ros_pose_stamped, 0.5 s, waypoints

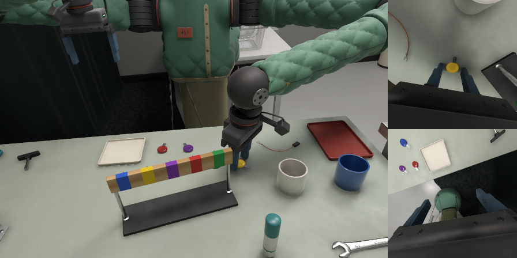R 599 -226 246, 0 0 -100, 0 -100 0, 110. L 770 158 18, -5 -8 -100, 82 -58 0, 42. Camera 1278 123 475, -81 -12 -57, -8 99 -9
right_pose: {position: {x: 0.5986, y: -0.2261, z: 0.2457}, orientation: {x: 1.000, y: 0.000, z: -0.001, w: 0.002}}
right_gripper: {position: 0.1100}
left_pose: {position: {x: 0.7698, y: 0.1577, z: 0.0175}, orientation: {x: 0.887, y: 0.459, z: -0.041, w: 0.022}}
left_gripper: {position: 0.0423}

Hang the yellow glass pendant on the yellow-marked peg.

right_pose: {position: {x: 0.5990, y: -0.2263, z: 0.2455}, orientation: {x: 1.000, y: 0.000, z: -0.001, w: 0.001}}
left_pose: {position: {x: 0.7701, y: 0.1571, z: 0.0139}, orientation: {x: 0.887, y: 0.460, z: -0.040, w: 0.022}}
left_gripper: {position: 0.0223}
